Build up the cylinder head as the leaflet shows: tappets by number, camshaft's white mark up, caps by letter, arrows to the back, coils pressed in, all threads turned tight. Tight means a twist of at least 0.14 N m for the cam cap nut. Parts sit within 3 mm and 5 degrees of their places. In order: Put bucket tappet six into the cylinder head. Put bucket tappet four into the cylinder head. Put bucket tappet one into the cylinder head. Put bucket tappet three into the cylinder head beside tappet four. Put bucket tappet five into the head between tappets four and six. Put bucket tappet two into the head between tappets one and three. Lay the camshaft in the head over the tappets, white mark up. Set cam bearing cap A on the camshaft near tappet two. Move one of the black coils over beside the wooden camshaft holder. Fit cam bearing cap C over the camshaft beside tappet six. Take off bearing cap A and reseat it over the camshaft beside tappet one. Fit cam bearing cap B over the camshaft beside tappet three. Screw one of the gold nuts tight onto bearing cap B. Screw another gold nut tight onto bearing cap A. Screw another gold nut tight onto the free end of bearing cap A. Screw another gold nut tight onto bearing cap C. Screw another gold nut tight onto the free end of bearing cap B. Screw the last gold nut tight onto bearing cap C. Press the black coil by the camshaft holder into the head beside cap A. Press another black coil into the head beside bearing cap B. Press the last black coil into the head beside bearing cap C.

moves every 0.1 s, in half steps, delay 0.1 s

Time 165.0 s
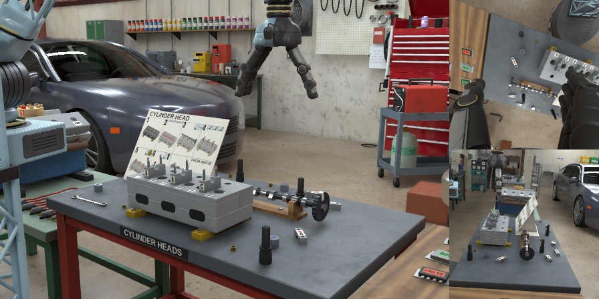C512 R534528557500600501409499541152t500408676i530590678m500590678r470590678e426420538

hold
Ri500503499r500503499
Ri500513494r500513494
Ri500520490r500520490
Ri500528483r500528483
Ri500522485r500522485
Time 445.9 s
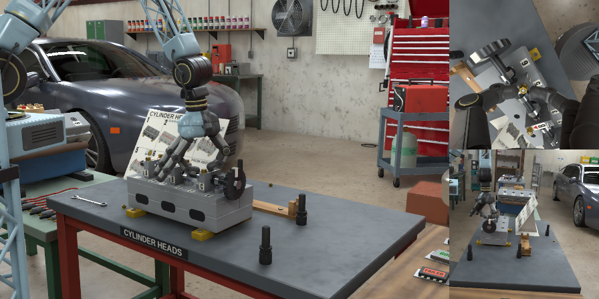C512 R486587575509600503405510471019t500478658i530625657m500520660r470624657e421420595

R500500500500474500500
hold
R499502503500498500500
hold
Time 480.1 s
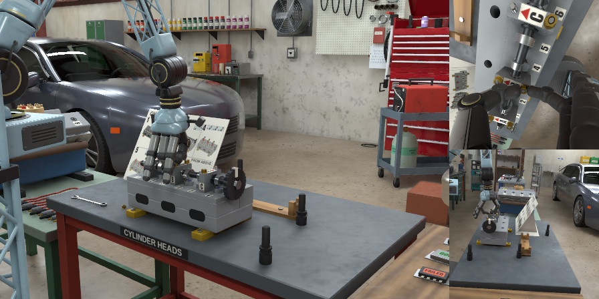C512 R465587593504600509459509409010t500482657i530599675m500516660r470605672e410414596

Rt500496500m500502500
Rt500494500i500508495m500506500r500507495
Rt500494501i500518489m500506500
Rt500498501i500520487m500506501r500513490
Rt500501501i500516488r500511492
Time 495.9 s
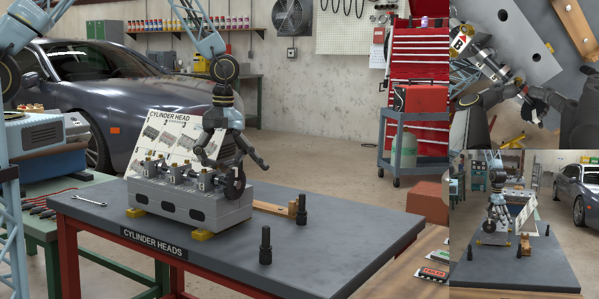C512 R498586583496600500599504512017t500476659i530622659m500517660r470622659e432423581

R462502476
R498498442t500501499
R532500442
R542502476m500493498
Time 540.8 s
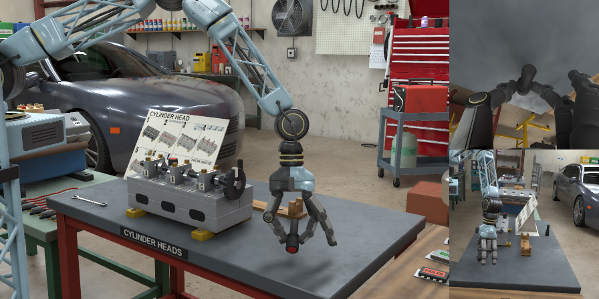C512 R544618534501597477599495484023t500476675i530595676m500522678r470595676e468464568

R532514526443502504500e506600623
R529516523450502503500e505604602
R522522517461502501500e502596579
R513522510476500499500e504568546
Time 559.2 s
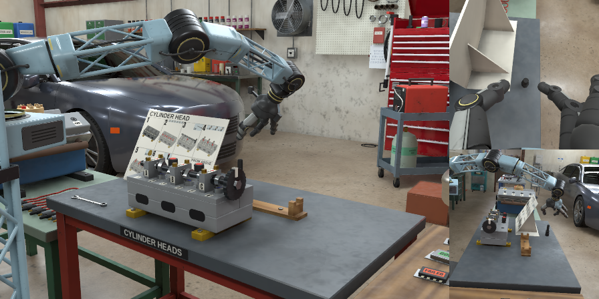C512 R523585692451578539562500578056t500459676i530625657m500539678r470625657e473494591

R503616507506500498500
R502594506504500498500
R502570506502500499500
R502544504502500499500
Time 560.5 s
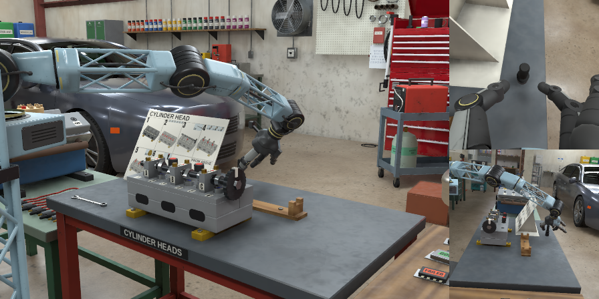C512 R524613694451576542562496579056t500459676i530625657m500539678r470625657e474519597

R490514506
R479530513
R476534516
R480528515
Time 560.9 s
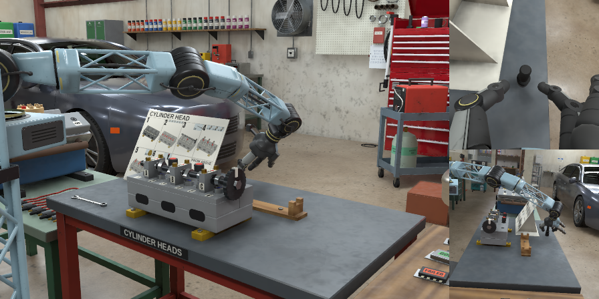C512 R521618696451576542562497579056t500459676i530625657m500539678r470625657e473520597

R486522512
R489516511
R493508505
hold
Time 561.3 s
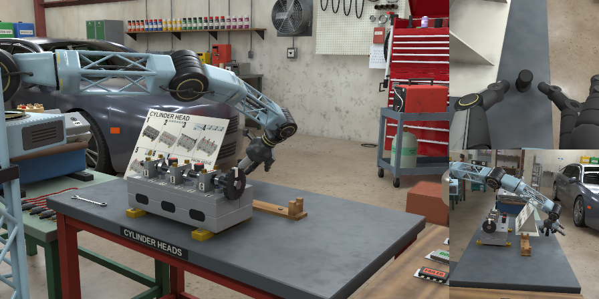C512 R518622698451576542562497579056t500459676i530625657m500539678r470625657e473522599

hold
hold
Rt500502500m500498500
Rt500505500m500495500
Rm500495500
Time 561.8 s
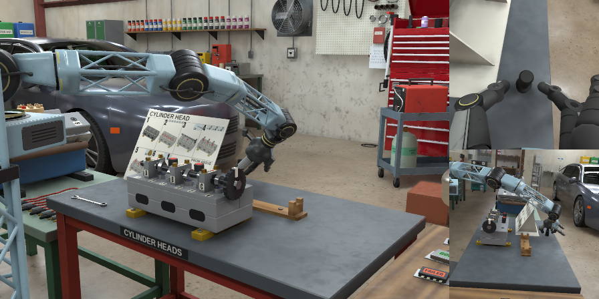C512 R518622698451576542562496579056t500459676i530625657m500538678r470625657e473522599

Rt500505500m500495500
Rt500505500m500495500
Rt500505500m500495500
Rt500505500m500495500
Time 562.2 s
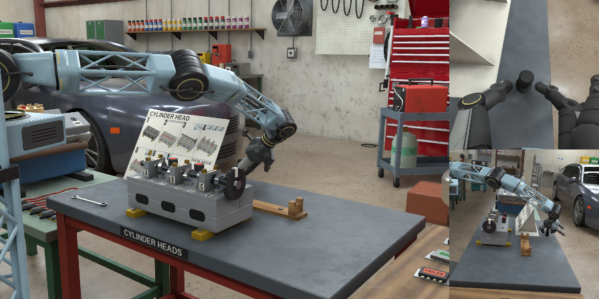C512 R518622698451576542562496579043t500465676i530625657m500531678r470625657e473522599

Rt500505500m500495500
Rt500505500m500495500
Rt500505500m500495500
Rt500505500m500495500
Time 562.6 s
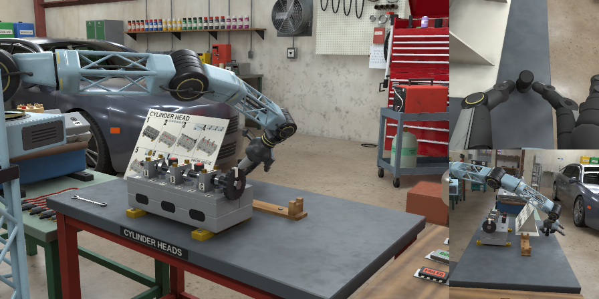C512 R518622698451576542562496579033t500470676i530625657m500526678r470625657e473522599

Rt500505500m500495500
Rt500500501m500499500
Rt500509497i500497503m500484494r500497503
Rt500520492i500493506m500469486r500494505
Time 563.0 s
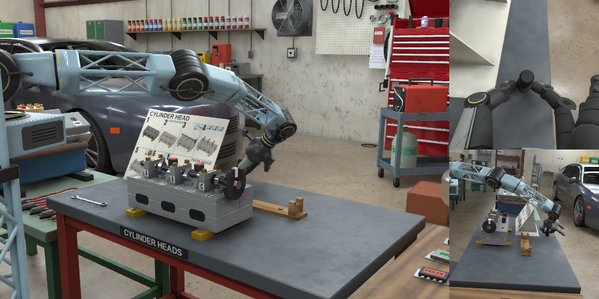C512 R518622698451576542562496579027t500473676i530625657m500523679r470625657e473521599

Rt500528487i500493506m500459478r500493506
Ri500492506m500461479r500492506
R500494500t500528488i500492506m500460479r500492506
R500488500i500492506r500492506
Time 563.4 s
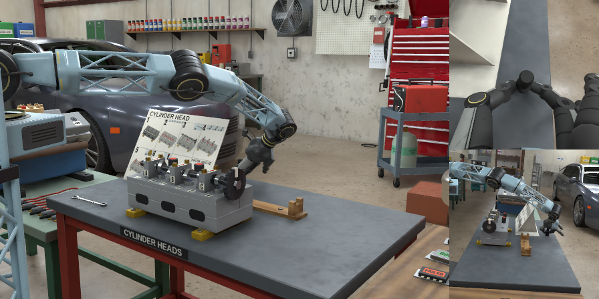C512 R518622698451576542562496579022t500475675i530618663m500520677r470618663e473522599

R500484500i500492505r500492505
R500480500497500499500i500492505r500492505
R501464497493500494500i500492505r500492505
R506452493487502488500i500492505r500492505
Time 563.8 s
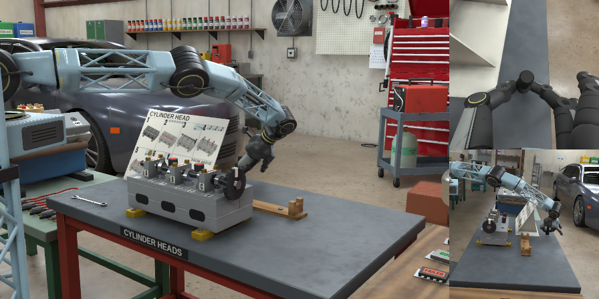C512 R518619698451577541562497579022t500475675i530608670m500520677r470608669e473519598

R513468484469506476500i500492504r500492504e485414517
R516496476453508463500r500493503
R519508473446510453500i500496502r500495502
R521508472445512449500i500496501r500496502
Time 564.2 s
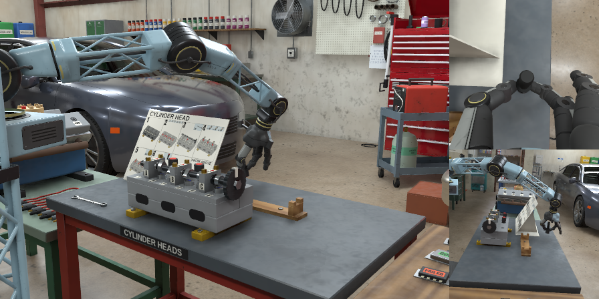C512 R521615694470593521565504576022t500475675i530598675m500520677r470597675e470502602

R523506471447512450500
R522510474449512449500
R522512474451512449500
R520512475453510448500
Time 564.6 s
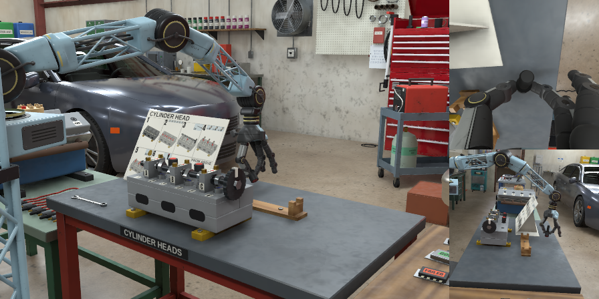C512 R527617686506599485574506567022t500475675i530594676m500520677r470594676e456489622

R520512475452510446500
R522514474451510444500
R521518477457508446500
R516522481467504457500
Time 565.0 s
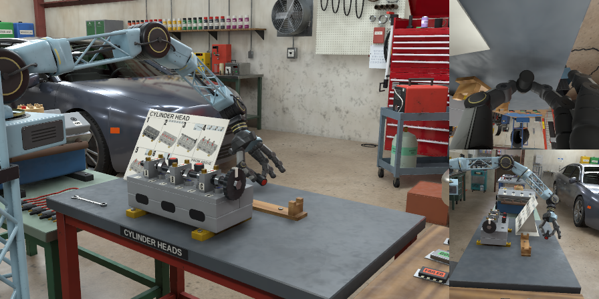C512 R532619679538579452580498560022t500475675i530594676m500520677r470594676e439497643

R510524487477502470500
R502522495487500484500
R498520501
R498516496
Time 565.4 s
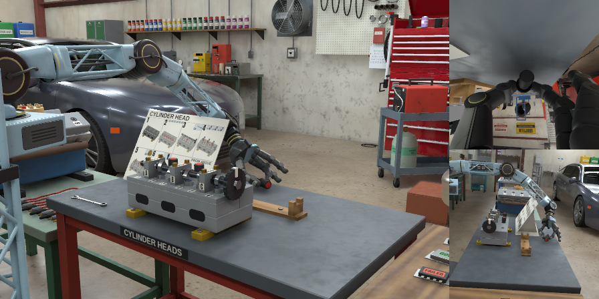C512 R535623677550564442580491559022t500475675i530594676m500520677r470594676e431512652

R498518496
hold
R497514497
hold
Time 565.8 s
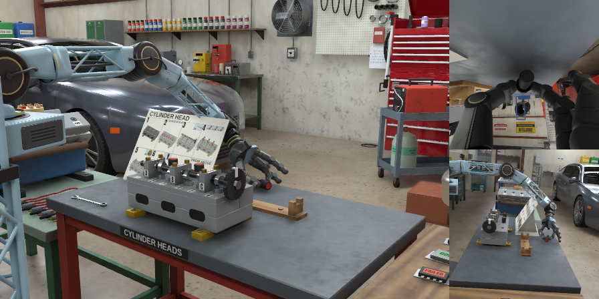C512 R535624677551564442580490559022t500475675i530594676m500520677r470594676e431514652

hold
R497512497t500525490m500464482
Rt500511496m500483493
Rt500499500m500499500
R497510497m500501500
hold
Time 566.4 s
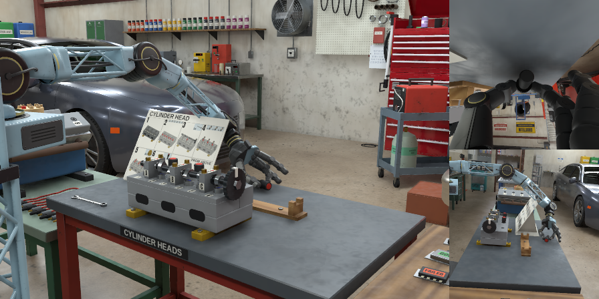C512 R535624677551564442580490559025t500474675i530594676m500522678r470594676e431514652

Rt500500499
Rt500498500i500504498m500502500r500504498
Rt500494500i500509496m500507500r500509496
Rt500490500i500519490m500511500r500518490
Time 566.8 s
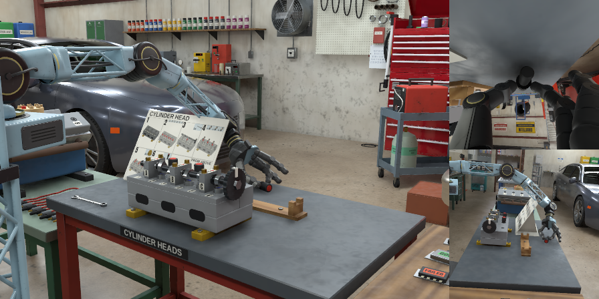C512 R535624677551564442580490559027t500473675i530596675m500523678r470596676e431514652

Rt500488500i500517490m500512500r500519489
Rt500490500i500515490m500510500r500516489
Ri500512491r500513490
hold
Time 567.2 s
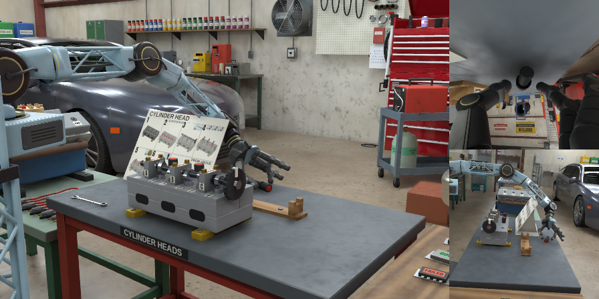C512 R535624677551564442580490559052t500461675i530615664m500536678r470617664e431514652

Ri500507495r500506495
Ri500504497
hold
R496508495
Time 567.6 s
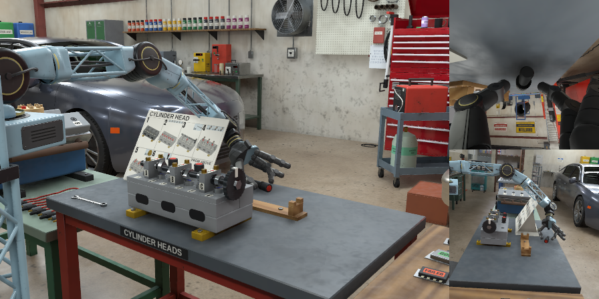C512 R535624677551564442580490559055t500459675i530625657m500538678r470624657e431514652

R498506494508500510500i500502498e517468482
R500502494523498521500
R505488491541496531500e547394451
R503484490551496540500e546386438
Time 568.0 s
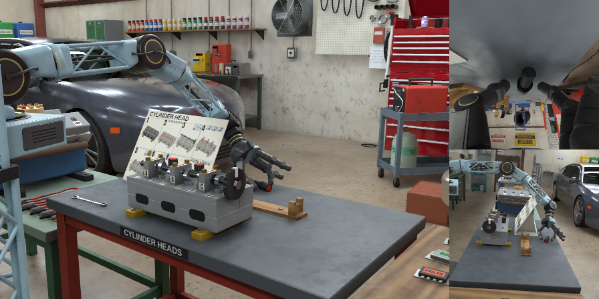C512 R535625677544575450580492559055t500459675i530623659m500538678r470624657e434507649

R505486491556496542500e555398422
R507490491559494543500e568418406
R508490488559494543500e578442393
R510492487555496540500e585470384
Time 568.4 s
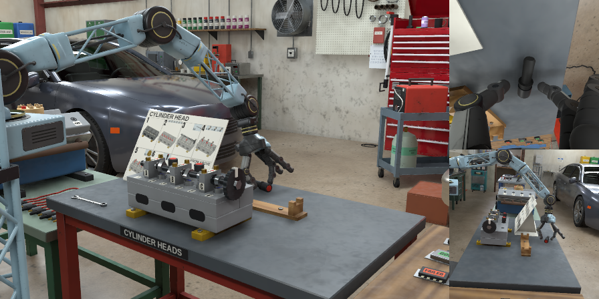C512 R535623676520597486580492560056t500459675i530623659m500538678r470624657e445486634

R512496487555496540500e584496382
R513498484556494542500e584524382
R516498481559494543500e582554387
R516502481559496543500e573580399
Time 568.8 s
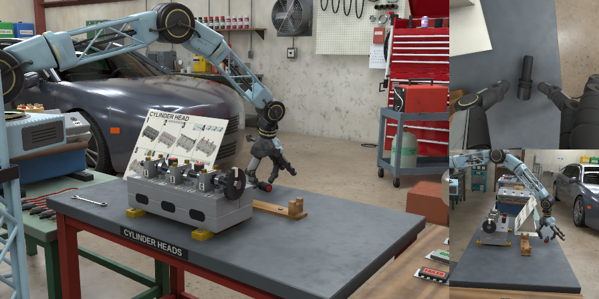C512 R536622674491597524580493560056t500459675i530623659m500538678r470624657e461484611

R515504483555496540500e566600402
R514504486551496535500e558616408
R511504485545496531500e539616426
R508504488536498524500e528604446
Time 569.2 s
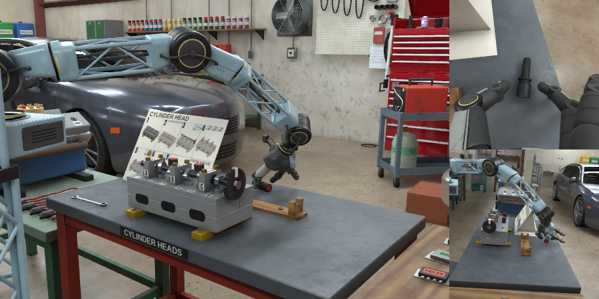C512 R539622671466575556580492560056t500459675i530623659m500538678r470624657e474503592

R504504494521500515500e513568469
R501506497
hold
hold
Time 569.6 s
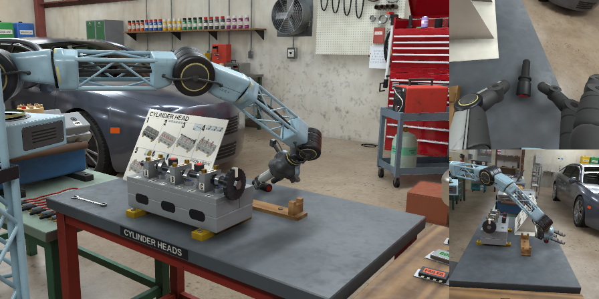C512 R539623670459564565580492559056t500459675i530623659m500538678r470624657e478517585

hold
hold
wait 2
R500504500500502500500
R500508500500506500500
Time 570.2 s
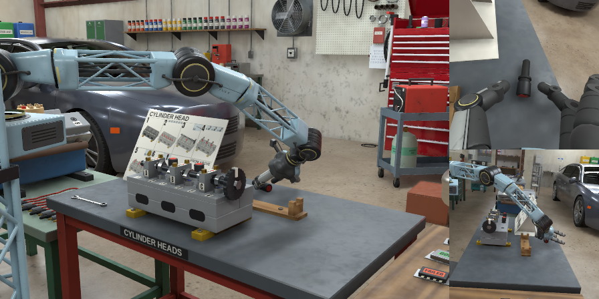C512 R540623670459564565580492559056t500459675i530623659m500538678r470624657e478518584

R500510500500508500500
R501510502500508500500
hold
hold
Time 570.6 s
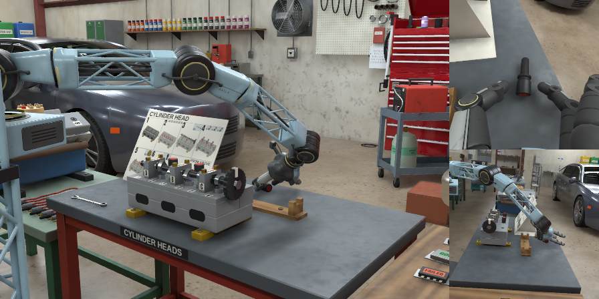C512 R540625671462564567583492555056t500459675i530623659m500538678r470624657e478517583

R500500500
hold
Rt500501500i500502498m500499500
Rt500504500m500495500
hold
Rt500504500m500495500
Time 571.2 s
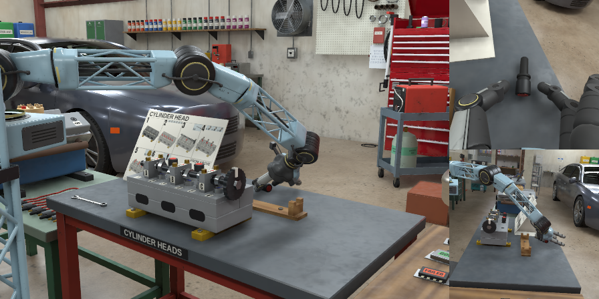C512 R540625671463564567583492554054t500460675i530623659m500537678r470624657e478517583

Rt500504500m500495500
Rt500504500m500495500
Rt500504500m500495500
Rt500504500m500495500
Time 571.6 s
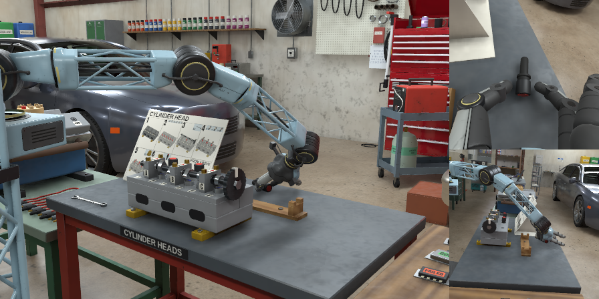C512 R540625671463564567583492554043t500464675i530622659m500531678r470624657e478517583

Rt500504500m500496500
Rm500496500
Rt500504500m500496500
Rm500496500
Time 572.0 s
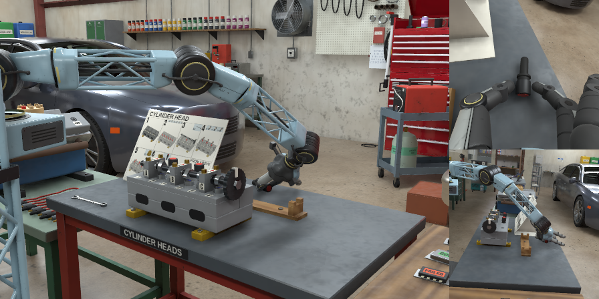C512 R540625671463564567583492554034t500468675i530622659m500526678r470624657e478517583

Rt500504500m500496500
Rt500504501m500501500
Rt500505499i500502498m500490497
Rt500518493i500499501m500470486r500497503
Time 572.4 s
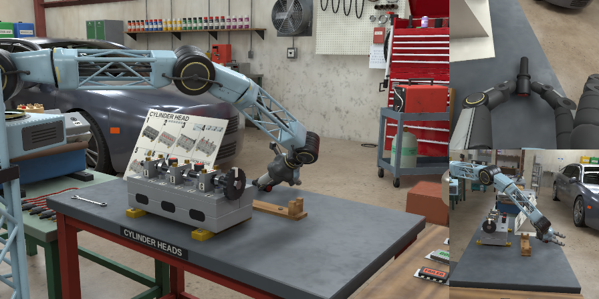C512 R540625671463564567583492554028t500472676i530622659m500523678r470624657e478517583

Rt500529486i500495504m500452473r500493506
Rt500534483i500492506m500449468r500491508
Rt500535482i500491507m500448466r500490508
R500494500t500535482i500492506m500447465r500492506
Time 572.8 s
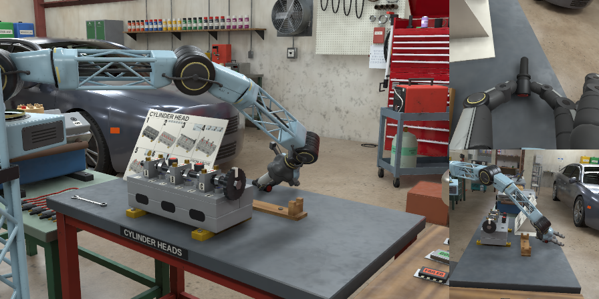C512 R540625671463564567583492554023t500474675i530617664m500521677r470618663e478517583

R500490500t500536482i500492505m500446465
R500484500m500445463r500496503
R497478499t500537481i500495503m500445462
R494462491496502500500i500493504r500498501
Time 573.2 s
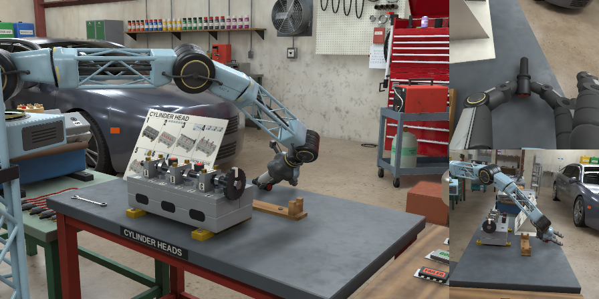C512 R540624671463564567583492554022t500475674i530607670m500521677r470610669e478515583

R491448482488502498500i500493504
R483446464477504496500e492398490
R473456450468504496500e482386483
R469458439463506493500i500498501e480386487
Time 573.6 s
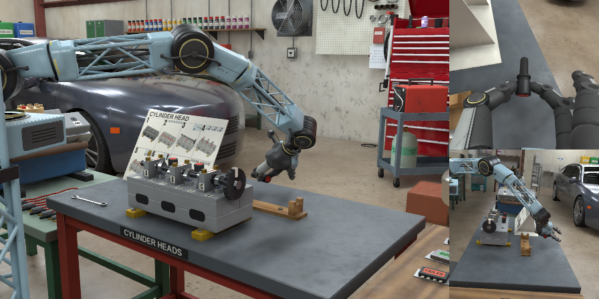C512 R538615667465570562585495553022t500475674i530600674m500521677r470604673e477499582

R467454436458508493500e471386492
R464452433454508493500e465390493
R462448427451508492500e458394498
R460448421446510489500e448396515
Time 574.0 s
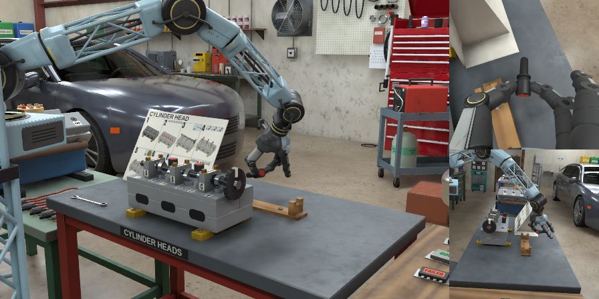C512 R531606652472587540588506548022t500475674i530599675m500521677r470603673e471474578

R456444418443512488500e430394546
R454442417442512485500e417400572
R454444417444512484500e411414584
R455446417446512483500e411430584
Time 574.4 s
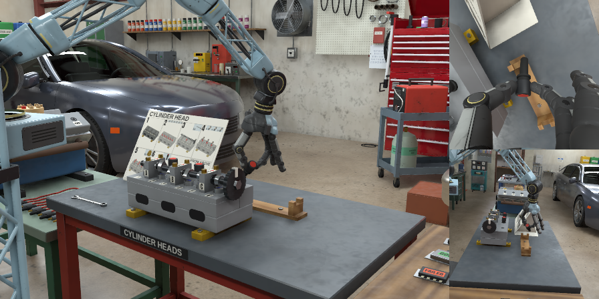C512 R522595634483598506593514535022t500475674i530599675m500521677r470603673e457451585

R456446418445512481500e418444574
R456446418444512479500e422456568
R456448418446512479500
R457450420448510478500
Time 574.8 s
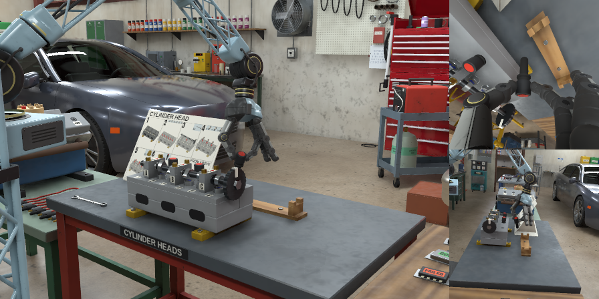C512 R513583615495595469597512520022t500475674i530599675m500521677r470603673e439438600

R463456429452510478500
R471464445461508483500
R481478463474504489500
R492498481485502495500
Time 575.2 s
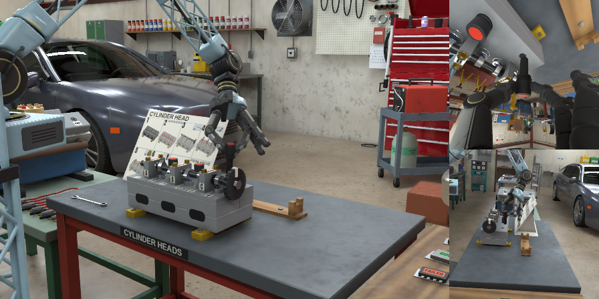C512 R505573599505581441599502511022t500475674i530599675m500521677r470603673e426434612

R498508494
R501510502
R501506502
R500504500
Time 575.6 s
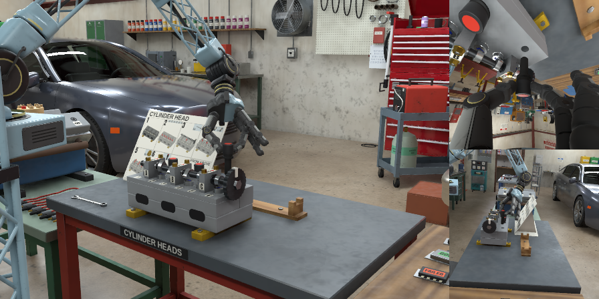C512 R504574597506577436600500510022t500475674i530599675m500521677r470603673e424435615

hold
hold
hold
R500516504502500499500
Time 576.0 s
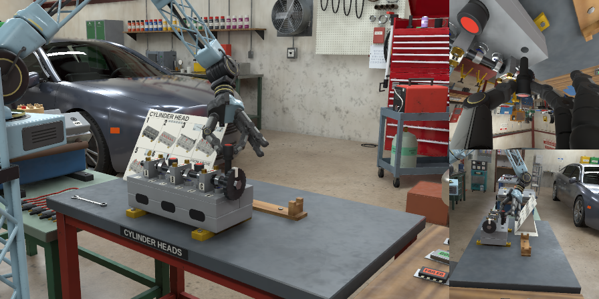C512 R504575597506577436600500510022t500475674i530599675m500521677r470603673e425436616

R499532507504500498500
R499532507
R500520504
R500512500
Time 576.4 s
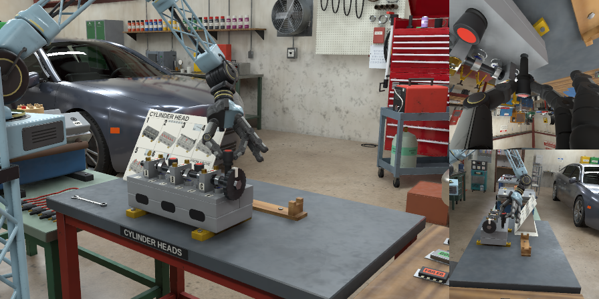C512 R504580598506577437600500510022t500475674i530599675m500521677r470603673e426438617

R499510498
R500512500
R500512500
hold
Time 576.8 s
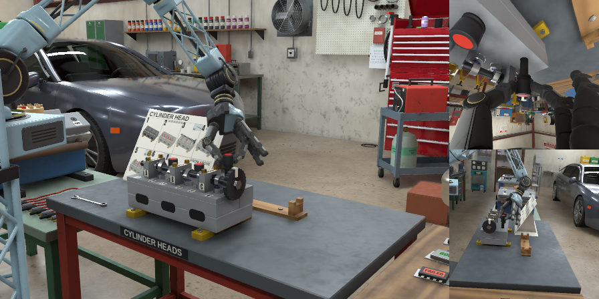C512 R504582598506578437600500510022t500475674i530599675m500521677r470603673e427440618

hold
hold
hold
R500512500
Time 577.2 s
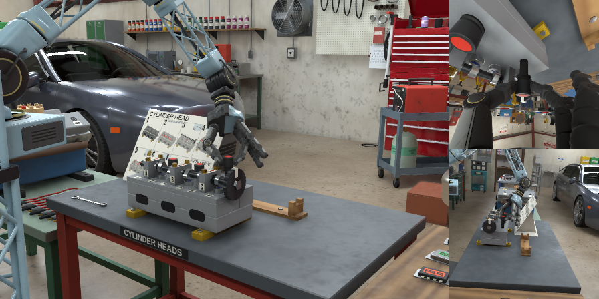C512 R504583598506578437600500510022t500475674i530599675m500521677r470603673e428441619

R498526501
R501532502
R500530500e515518505
R500530500
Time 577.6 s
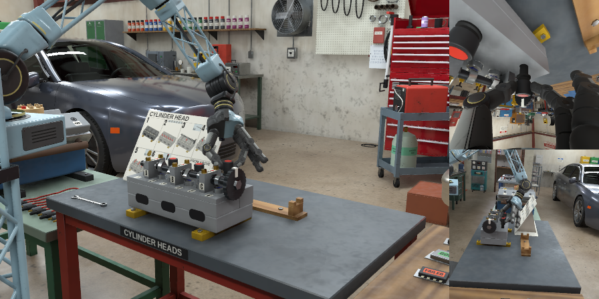C512 R504588598506578437600500510022t500475674i530599675m500521677r470603673e429444620

R500528500
R500522500
R500516500
R500514500
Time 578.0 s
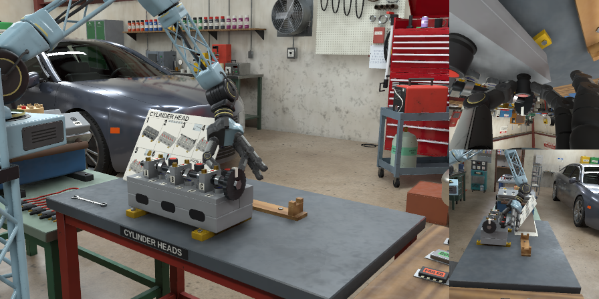C512 R504594598506577437600500510022t500475674i530599675m500521677r470603673e432447622

R502520499
R501524497
R502528499
hold
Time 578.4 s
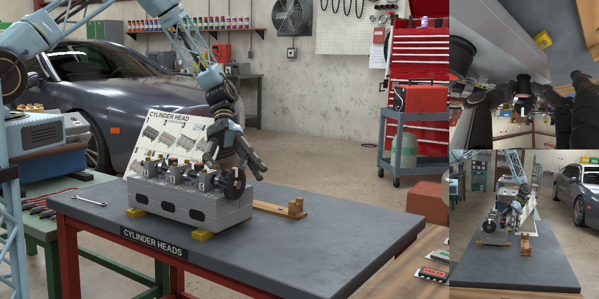C512 R503594598507577437600499510022t500475674i530599675m500521677r470603673e432448622

hold
R501518497
R501510497
R501504497
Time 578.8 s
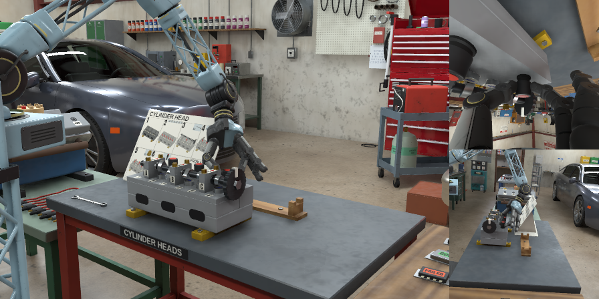C512 R503594598506577437600499510022t500475674i530599675m500521677r470603673e432448622

R501498497
R501496497
R501496497
hold
